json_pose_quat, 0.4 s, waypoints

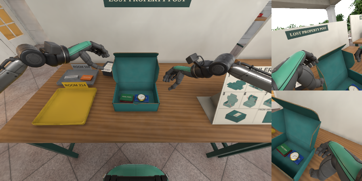R 507 -166 940, -6 42 -90, 99 16 1, 50, tips 15 14 124, 21 79 125, 4 79 125, -13 80 122, -27 82 109. L 532 146 1055, 26 -59 -77, -84 26 -48, 50, tips 15 -14 124, 21 -80 125, 4 -80 125, -13 -79 122, -28 -82 109. Base. Head 0 39. Camera 147 0 1277, 68 0 -73, 0 -100 0
{"right": {"position": [0.507, -0.166, 0.940], "rotation": [0.165, -0.631, -0.744, -0.144], "gripper": 0.050, "thumb": [0.015, 0.014, 0.124], "index": [0.021, 0.079, 0.125], "middle": [0.004, 0.079, 0.125], "ring": [-0.013, 0.080, 0.122], "little": [-0.027, 0.082, 0.109]}, "left": {"position": [0.532, 0.146, 1.055], "rotation": [0.054, 0.507, -0.791, 0.337], "gripper": 0.050, "thumb": [0.015, -0.014, 0.124], "index": [0.021, -0.080, 0.125], "middle": [0.004, -0.080, 0.125], "ring": [-0.013, -0.079, 0.122], "little": [-0.028, -0.082, 0.109]}, "base": [0.000, 0.000, 0.000], "head": [0.002, 0.682]}

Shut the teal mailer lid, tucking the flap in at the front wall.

{"right": {"position": [0.572, -0.162, 0.982], "rotation": [0.221, -0.562, -0.784, -0.147], "gripper": 0.049}, "left": {"position": [0.582, 0.171, 1.024], "rotation": [0.187, 0.513, -0.810, 0.213], "gripper": 0.051, "index": [0.020, -0.080, 0.125], "ring": [-0.013, -0.080, 0.122]}}
